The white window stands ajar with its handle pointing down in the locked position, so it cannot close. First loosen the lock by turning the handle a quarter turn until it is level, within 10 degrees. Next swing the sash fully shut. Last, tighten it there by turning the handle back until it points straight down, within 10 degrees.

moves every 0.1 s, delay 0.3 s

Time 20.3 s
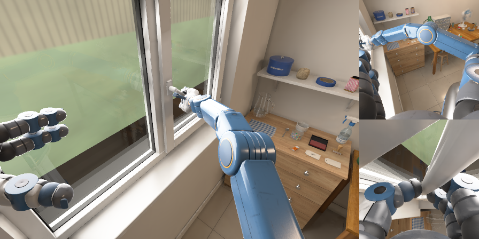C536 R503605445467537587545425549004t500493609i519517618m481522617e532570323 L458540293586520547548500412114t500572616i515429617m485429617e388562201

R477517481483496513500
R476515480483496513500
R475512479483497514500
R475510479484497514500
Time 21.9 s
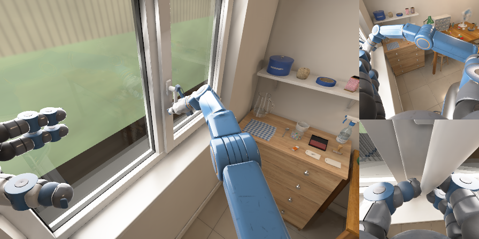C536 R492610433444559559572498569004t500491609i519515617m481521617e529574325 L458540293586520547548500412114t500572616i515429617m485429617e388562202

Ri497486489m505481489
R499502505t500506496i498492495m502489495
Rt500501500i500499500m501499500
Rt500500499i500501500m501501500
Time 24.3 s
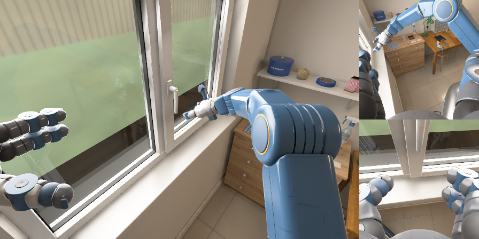C536 R515600411446557561575500567066t500455616i515543617m485543617e542543307 L458540293586520547548500412114t500572616i515429617m485429617e389562201

hold
hold
hold
hold
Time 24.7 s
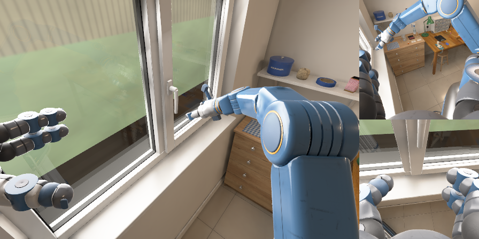C536 R517598409446558561574500567066t500455616i515543617m485544617e544539303 L458540293586520547548500412114t500572616i515429617m485429617e389562201

hold
hold
R500500499
hold
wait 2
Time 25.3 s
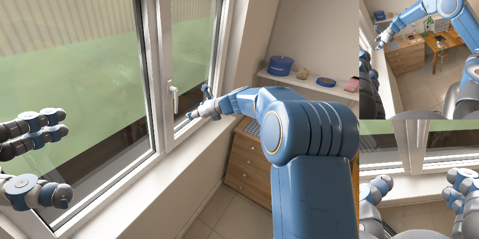C536 R517598409446558561574500567066t500455616i515543617m485544617e544539303 L458540293586520547548500412114t500572616i515429617m485429617e389562201

hold
hold
hold
hold
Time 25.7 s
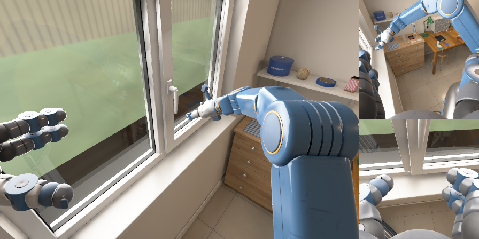C536 R517598409446558561574500567066t500455616i515543617m485544617e544539303 L458540293586520547548500412114t500572616i515429617m485429617e389562201

hold
hold
hold
hold
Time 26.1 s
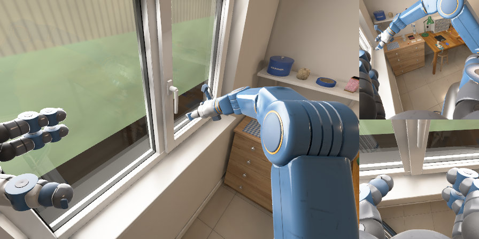C536 R517598409446558561574500567066t500455616i515543617m485544617e544539303 L458540293586520547548500412114t500572616i515429617m485429617e389562201

done
